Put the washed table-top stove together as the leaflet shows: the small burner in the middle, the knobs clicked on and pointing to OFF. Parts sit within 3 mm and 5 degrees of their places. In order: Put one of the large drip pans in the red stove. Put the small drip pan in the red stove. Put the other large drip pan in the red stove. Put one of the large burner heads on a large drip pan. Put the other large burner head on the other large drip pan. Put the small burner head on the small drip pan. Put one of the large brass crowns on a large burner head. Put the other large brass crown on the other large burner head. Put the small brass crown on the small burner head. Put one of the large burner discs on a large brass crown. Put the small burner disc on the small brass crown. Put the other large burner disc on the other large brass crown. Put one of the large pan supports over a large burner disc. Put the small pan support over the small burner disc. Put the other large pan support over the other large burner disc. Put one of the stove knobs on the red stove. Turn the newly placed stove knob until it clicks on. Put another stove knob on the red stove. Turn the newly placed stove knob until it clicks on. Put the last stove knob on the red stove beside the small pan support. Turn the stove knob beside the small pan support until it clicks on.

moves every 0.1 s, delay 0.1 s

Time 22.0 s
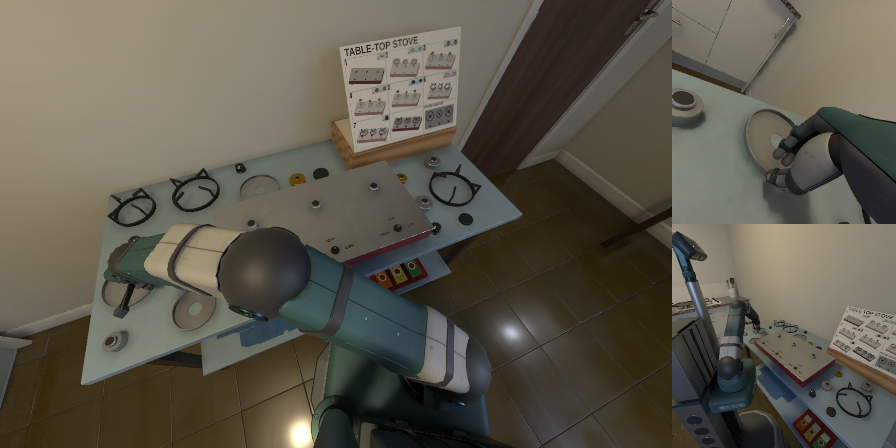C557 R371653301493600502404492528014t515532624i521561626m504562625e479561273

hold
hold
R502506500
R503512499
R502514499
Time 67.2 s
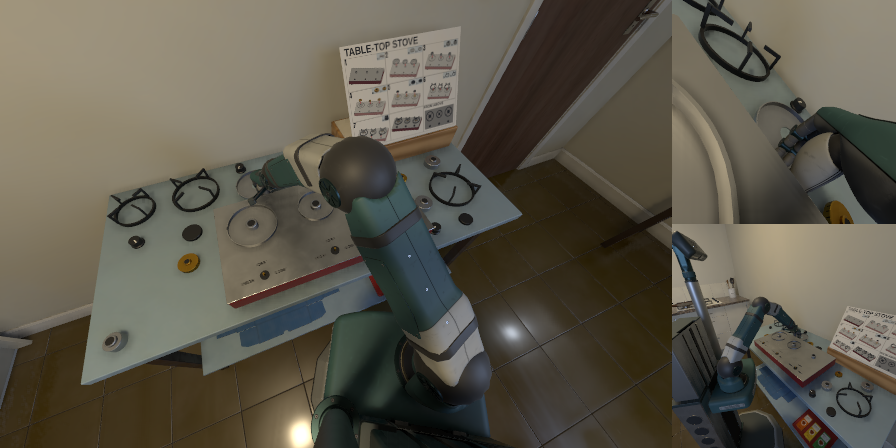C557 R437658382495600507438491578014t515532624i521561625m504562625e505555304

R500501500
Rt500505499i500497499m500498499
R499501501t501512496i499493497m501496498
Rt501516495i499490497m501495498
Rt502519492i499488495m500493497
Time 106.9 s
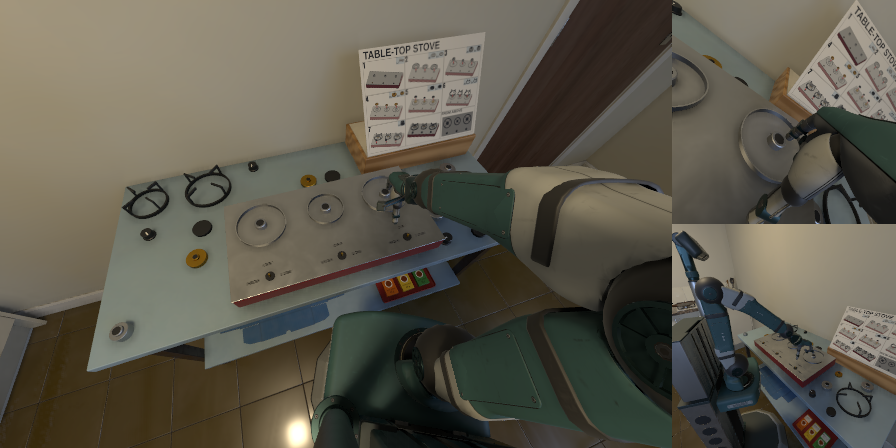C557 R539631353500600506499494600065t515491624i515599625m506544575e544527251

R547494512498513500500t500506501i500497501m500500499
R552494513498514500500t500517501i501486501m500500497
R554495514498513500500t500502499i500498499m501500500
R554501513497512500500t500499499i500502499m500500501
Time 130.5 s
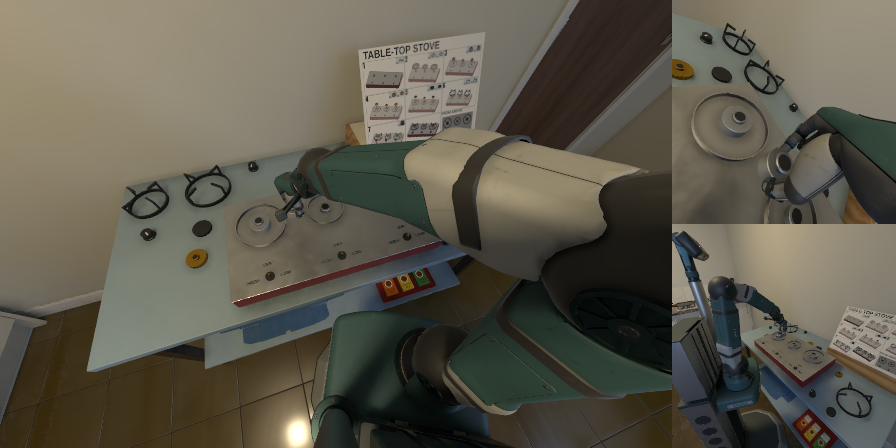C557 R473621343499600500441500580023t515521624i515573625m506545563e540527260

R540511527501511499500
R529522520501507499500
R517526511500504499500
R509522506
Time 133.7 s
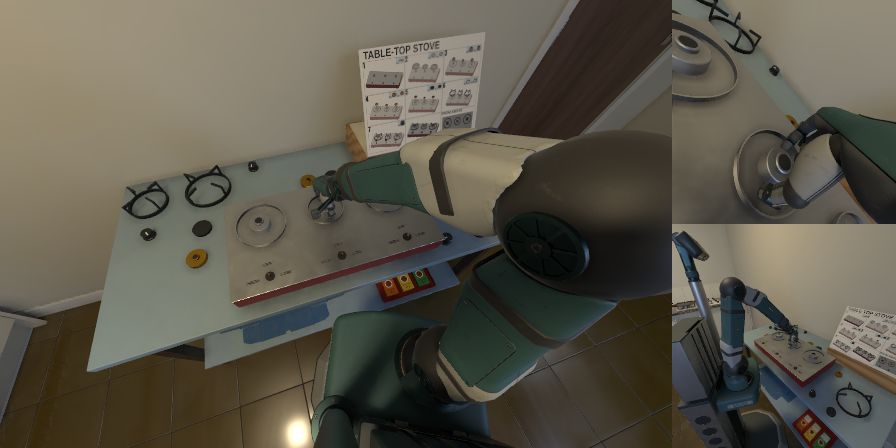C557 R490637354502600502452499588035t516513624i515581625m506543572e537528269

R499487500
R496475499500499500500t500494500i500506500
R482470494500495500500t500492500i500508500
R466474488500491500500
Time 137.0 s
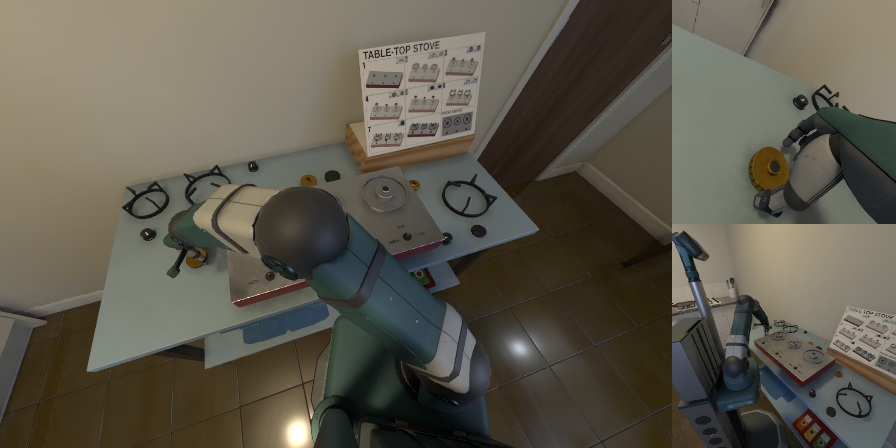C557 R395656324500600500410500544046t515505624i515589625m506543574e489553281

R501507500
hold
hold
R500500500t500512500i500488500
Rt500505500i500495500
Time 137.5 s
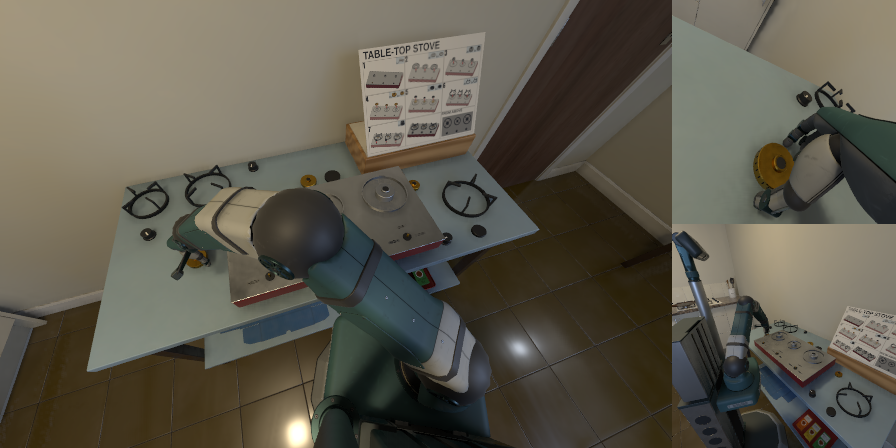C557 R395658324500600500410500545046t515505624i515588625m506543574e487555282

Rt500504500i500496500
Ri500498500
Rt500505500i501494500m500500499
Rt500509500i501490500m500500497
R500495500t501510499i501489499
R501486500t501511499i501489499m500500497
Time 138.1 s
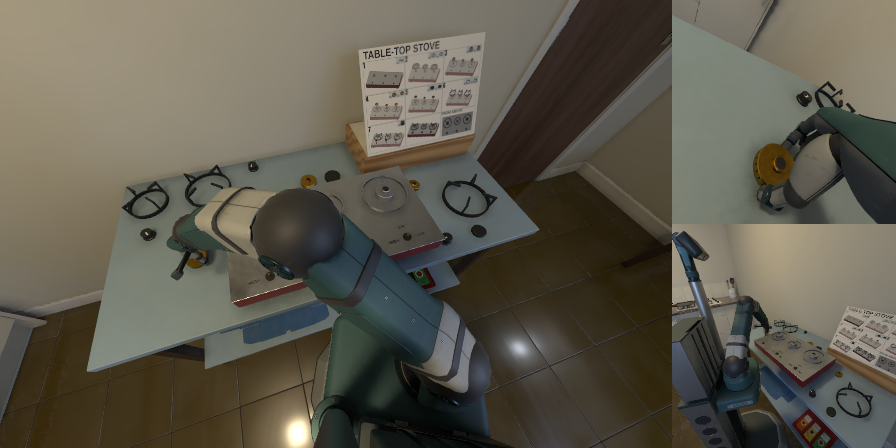C557 R395658324500600500410500545036t515512624i515581625m506543573e487555282

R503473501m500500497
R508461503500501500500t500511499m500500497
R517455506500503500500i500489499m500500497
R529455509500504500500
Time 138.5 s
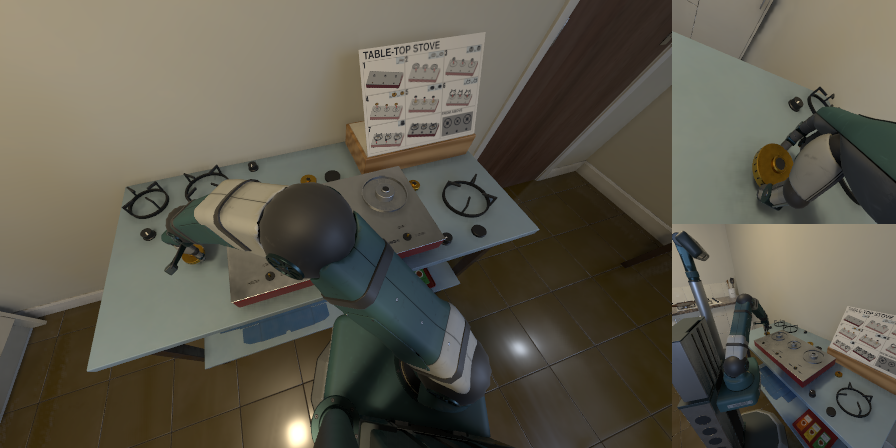C557 R397649324500600500411500545035t516512624i516580625m506543569e492550280

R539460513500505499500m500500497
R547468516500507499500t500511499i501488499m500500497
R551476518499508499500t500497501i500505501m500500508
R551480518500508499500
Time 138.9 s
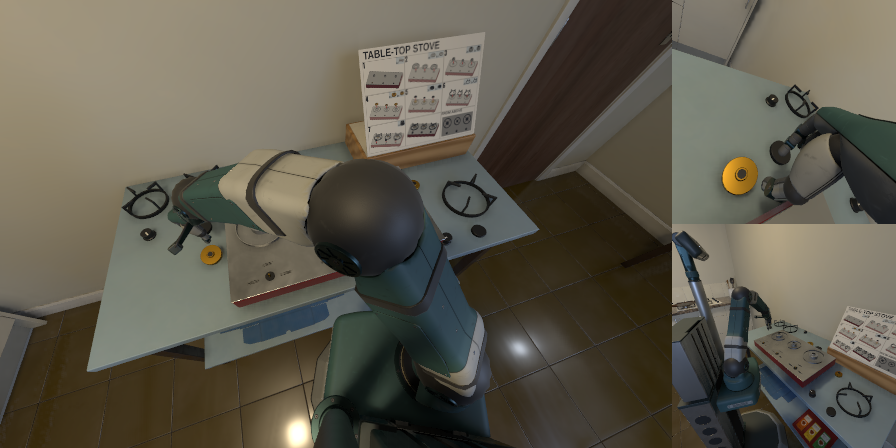C557 R411632329499600500414499551019t516522623i516570624m506544565e505539277

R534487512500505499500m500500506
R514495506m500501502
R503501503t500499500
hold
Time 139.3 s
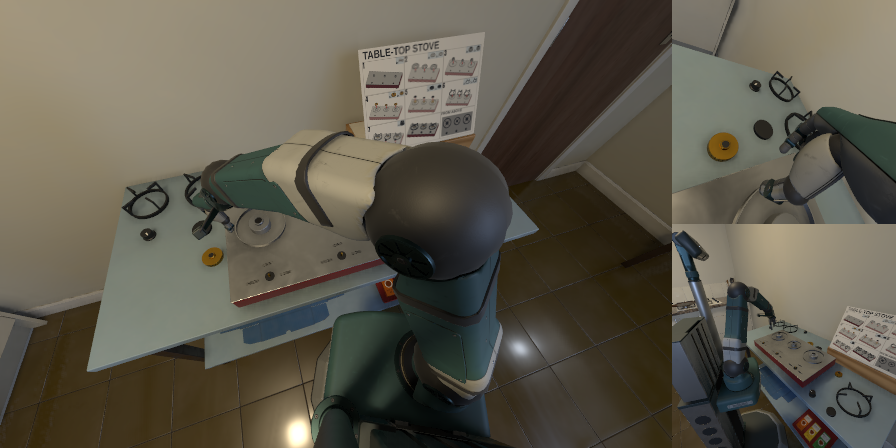C557 R425627333500600500418500558027t515517625i515576626m506543574e515534274

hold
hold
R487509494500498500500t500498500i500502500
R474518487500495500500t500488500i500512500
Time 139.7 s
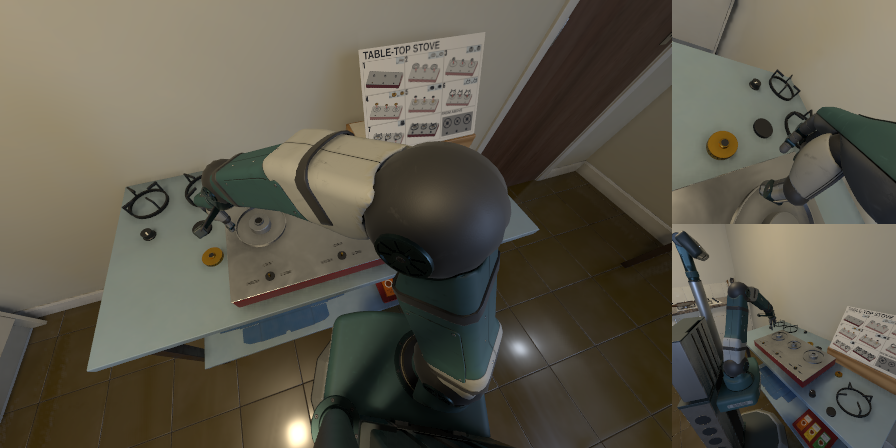C557 R425627334500600500418500558028t515517625i516576626m506544574e515534274

R463528482500493500500
R462534482500493500500
R470538485500495501500
R480540489500497501500
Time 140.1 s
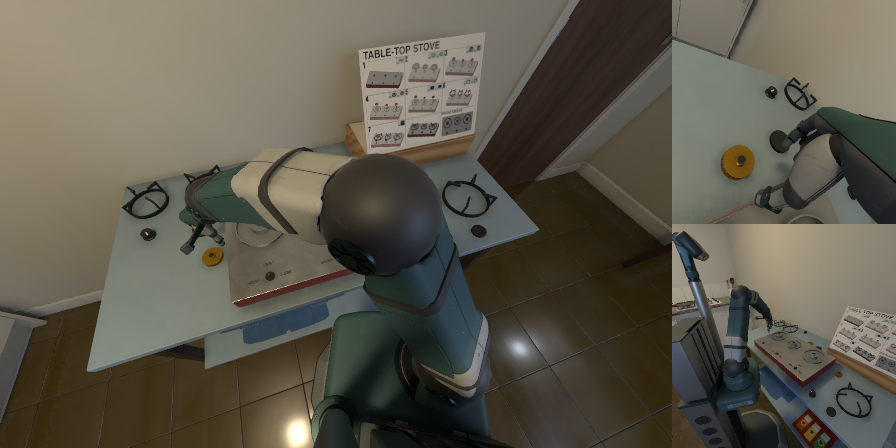C557 R412637328501600500414501551044t515506625i515588626m506544574e504540277

R490534493
R496526497
R499515499
hold
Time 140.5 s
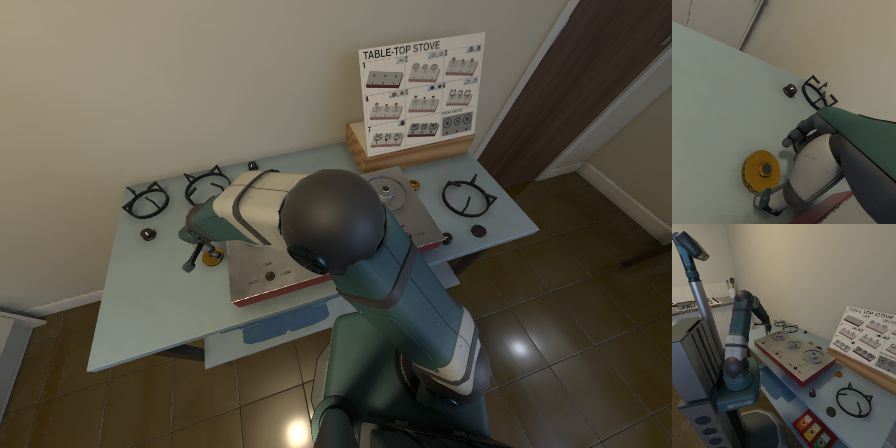C557 R407651325500600500412500548046t515505625i515588626m506544574e496546280

hold
hold
R500506499
R500513499
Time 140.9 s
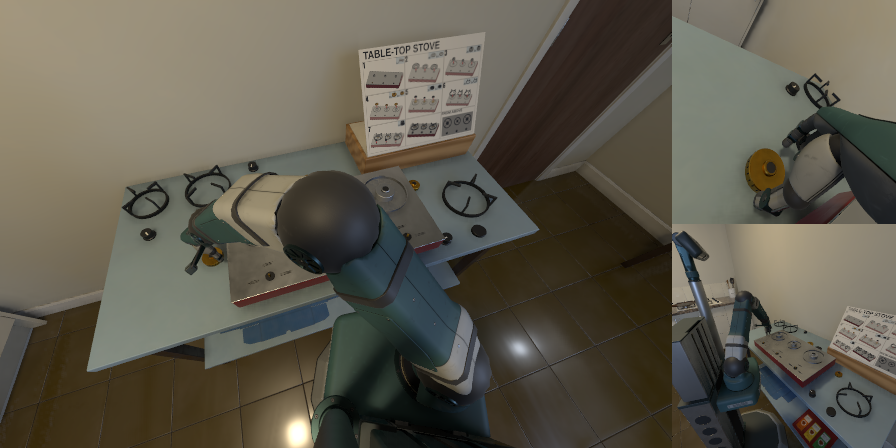C557 R407653325500600500412500548046t515505625i515588626m506544574e496547280

R500515499
R501513499
R500507500
hold
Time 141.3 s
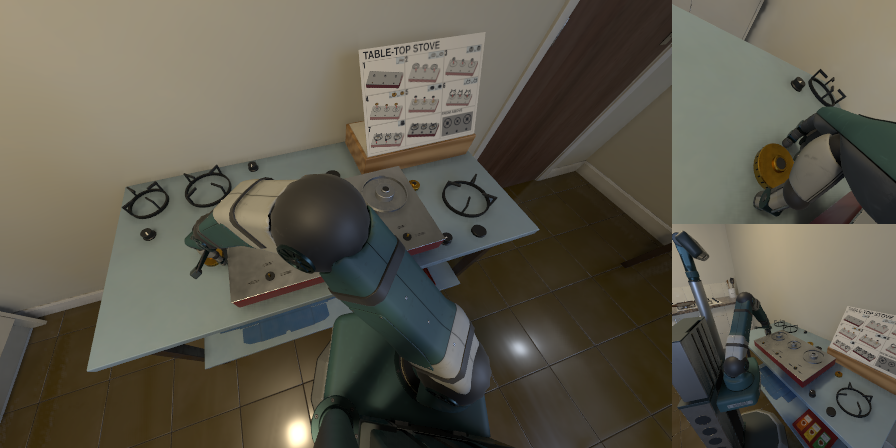C557 R407658325500600500412500548046t515505625i515588626m506544574e494549282

R500500500
Rt500506500i500495500
Rt500512500i500489500
Rt500506500i500494500
Rt500502500m500500499
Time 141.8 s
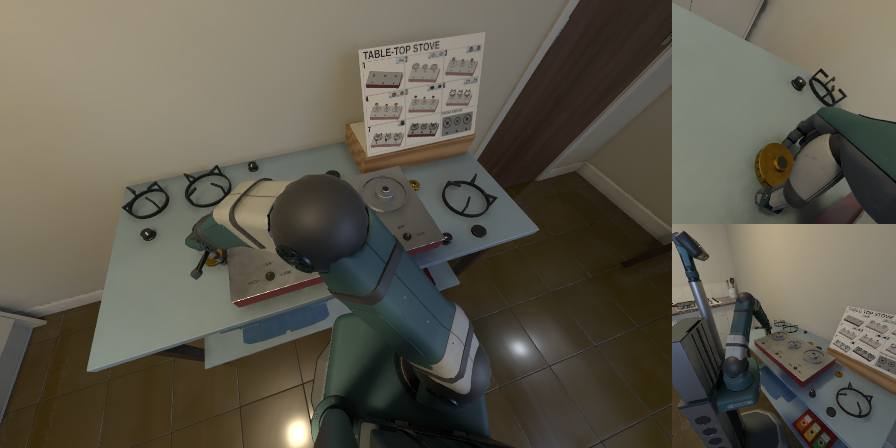C557 R407658325500600500412500548038t515510625i515583626m506544574e493549282

Rt500507499i500494499m500500497
Rt501512499i501488499
R500499500m500500497
R500495500t501515498i501484498m500500497
R500490500m500500497
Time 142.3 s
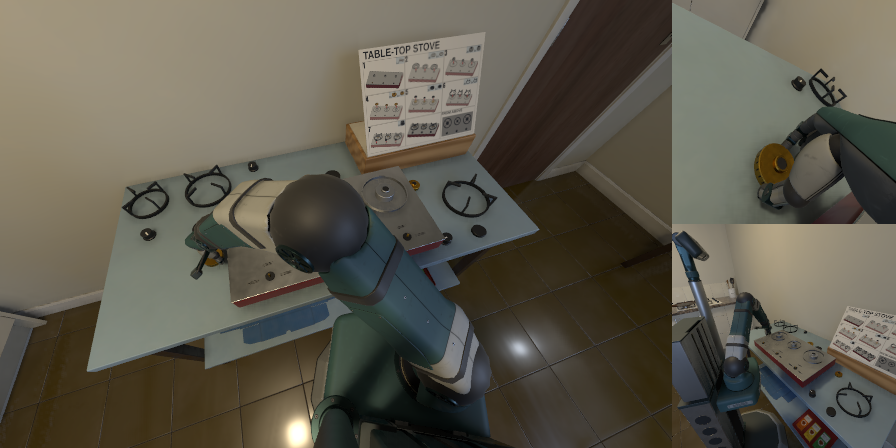C557 R407658325500600500412500548034t516513624i515581625m506544571e493549282

R501487500m500500497
R500487500t500515498m500500497
R500492500
Rm500500497
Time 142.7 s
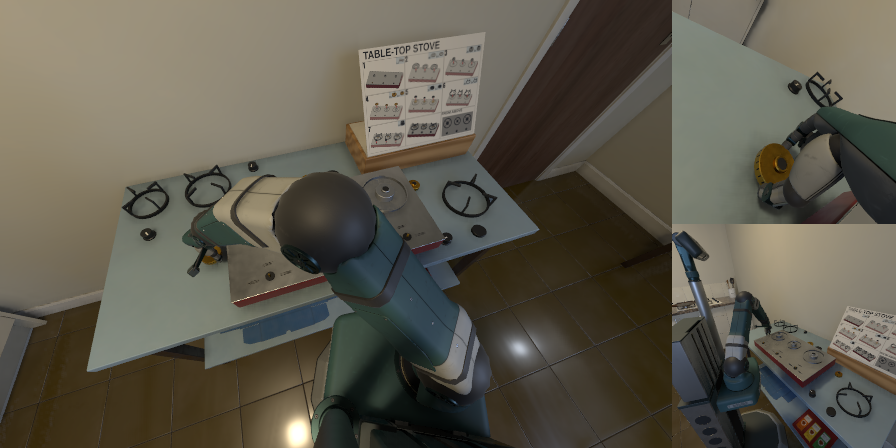C557 R407654325500600500412500548034t516513624i515581625m506544567e495548281

hold
hold
R501485500m500501498
R503470501
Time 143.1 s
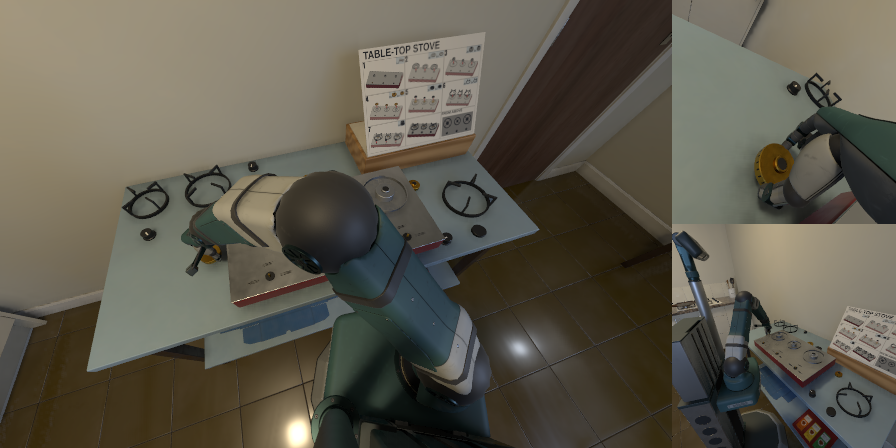C557 R407654325500600500412500548034t515513624i515581625m506544564e495547281

R509456503500501500500
R516453507500502500500
R526454511500504500500
R536460515500506500500
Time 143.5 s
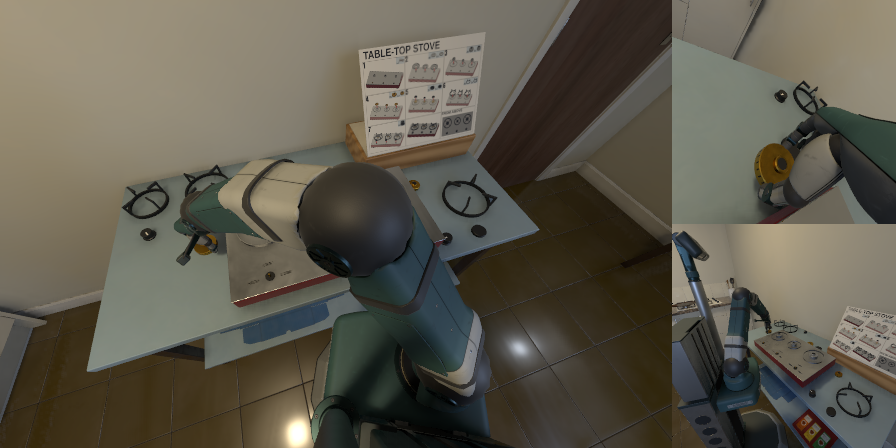C557 R410638326500600500413500550034t515513624i515581625m506545563e503541277

R543469518500508500500
R548476520500509499500
R549482521500509499500
R548487521500509499500
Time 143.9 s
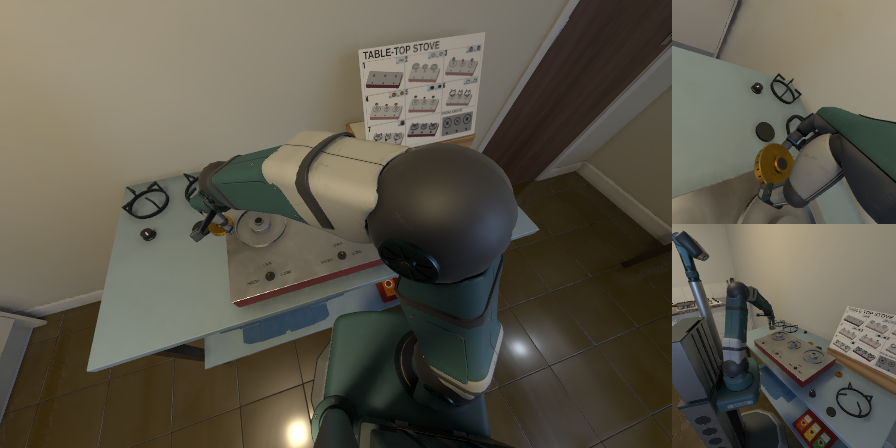C557 R426625332499600500419499558034t515513624i515581625m506545563e517533273

R541499518500508499500
R532512514500506499500
R519520510500504499500
R509519505
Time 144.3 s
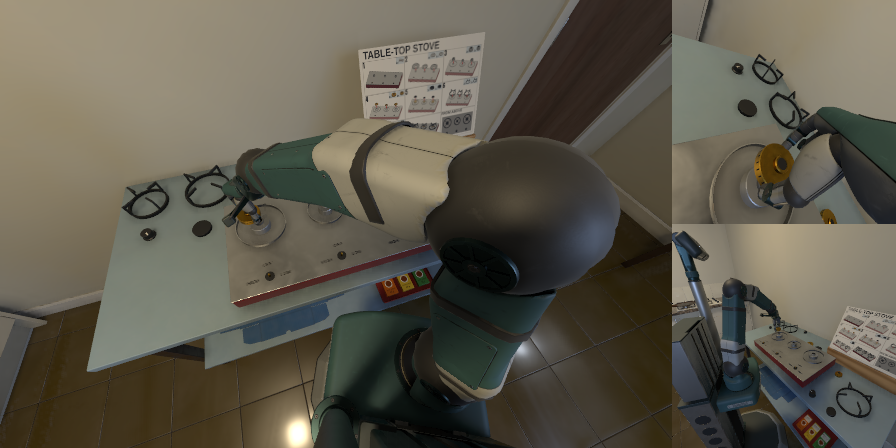C557 R443624339500600500425500567034t515513624i515581625m506545563e525530271

R503512502
hold
R501500501
hold
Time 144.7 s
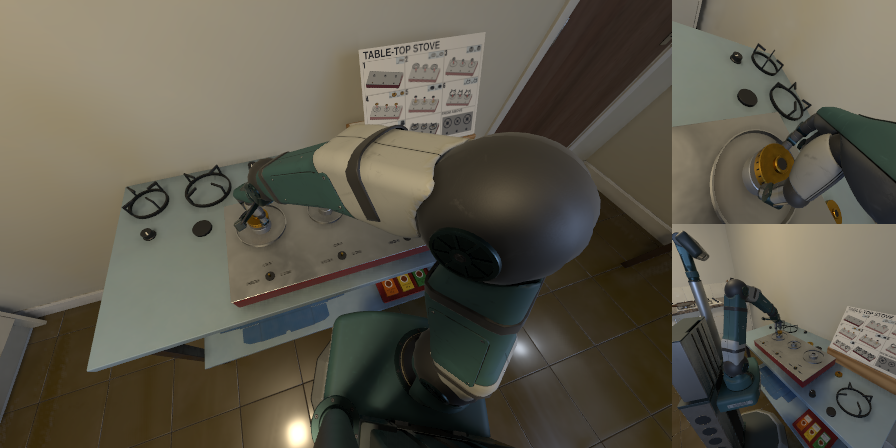C557 R445629340500600500426500568034t515513624i515581625m506545563e524531272

hold
hold
R500501499501499500500
R499502499502498500500
R499503499502497499500
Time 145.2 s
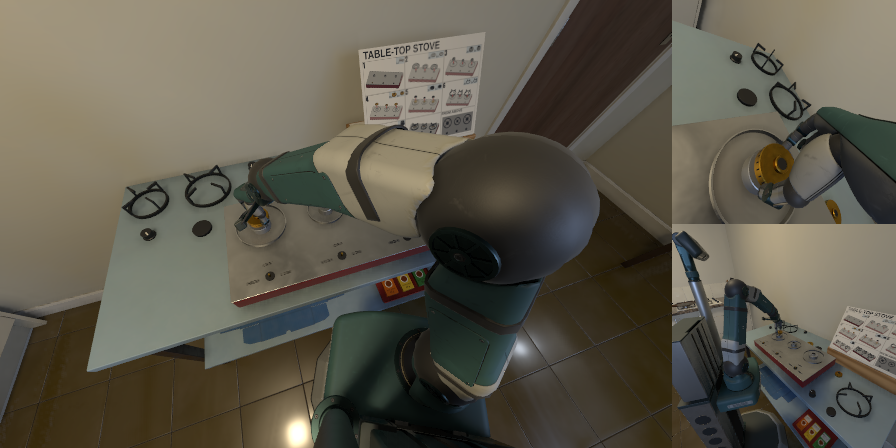C557 R445630340500600500426500567034t515513624i515581625m506545563e524531272

R499504500502497499500
R500507500
R500508499
R500506500
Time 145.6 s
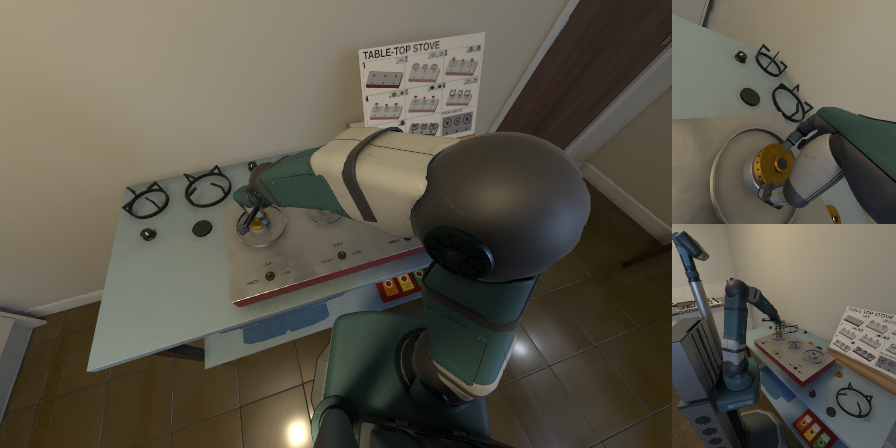C557 R445632340501600503424499565034t515513624i515581625m506545563e523531273

R500502500
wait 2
Rt500511499i501488499
Rt500504500i500496500
Rt500499500i500501500
Rt500497500i500503500
Rt500495500i500505500
Rt500492500i500507500m500499505
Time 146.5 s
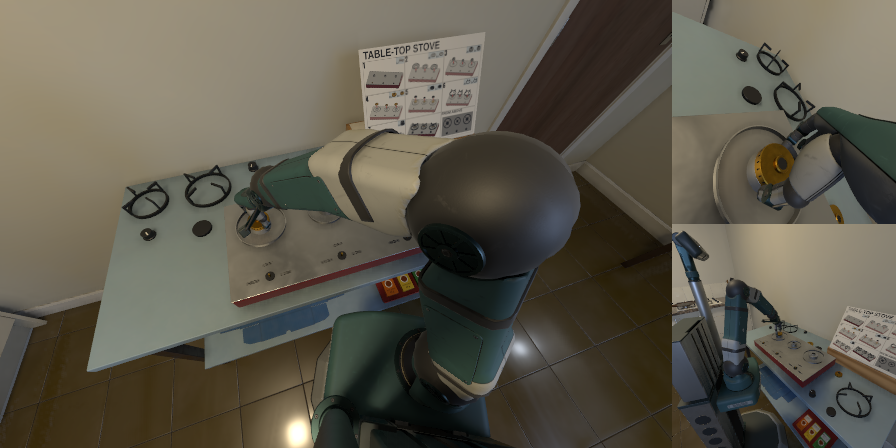C557 R445633340501600503424499565038t515511624i515583625m506545563e523532273

Rt500494500i500505500m500499506
Rt500497500i500502500m500500506
R500498500m500500506
R501488502500501500500m500499505
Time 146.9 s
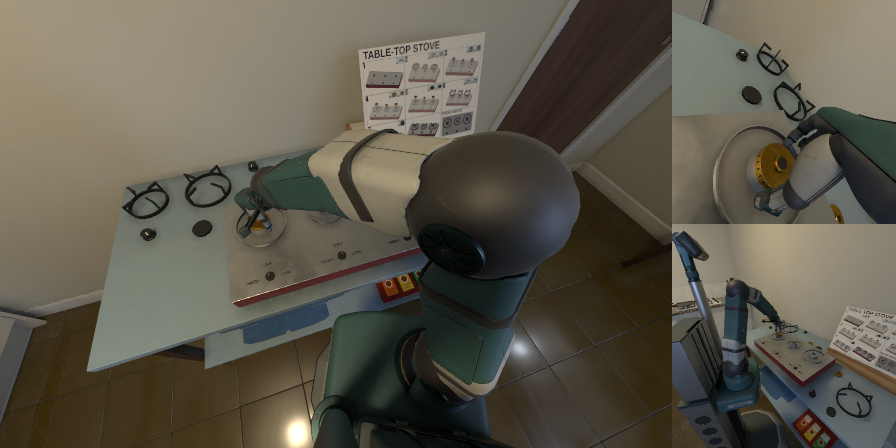C557 R445633340501600503424499565047t515505624i515589625m506544569e523532273

R503479507500502500500
R511481522500505500500m500500502
R518491537499509500500
R522500547499511500500
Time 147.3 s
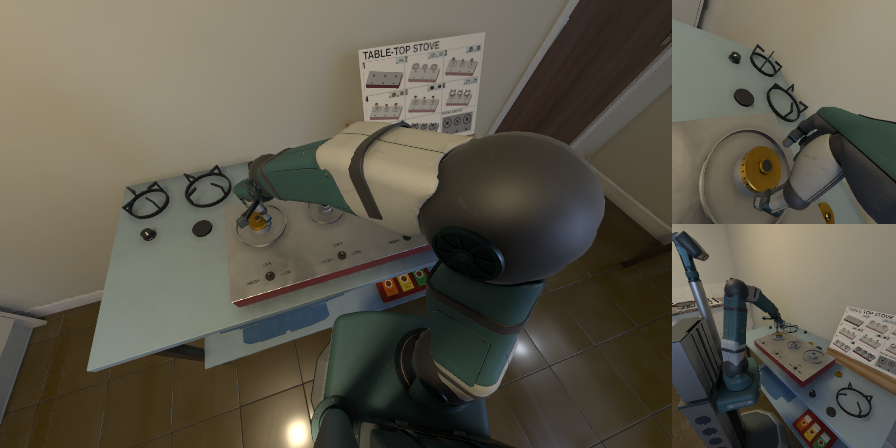C557 R446627344501600503426499567046t515504624i515589625m506543574e525531273

R524503551500511500500
R526505551500511500500
R526505552500511501500
R526505552500511501500
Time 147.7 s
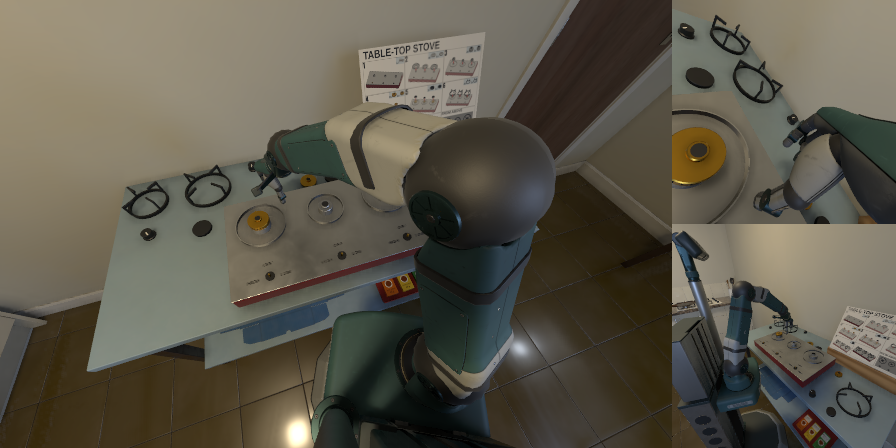C557 R455628363501600501437500578047t515504624i515589625m506544574e524534281

R526506552500510500500
R526509551500509500500
R525514549500509501500
R522523543501508501500
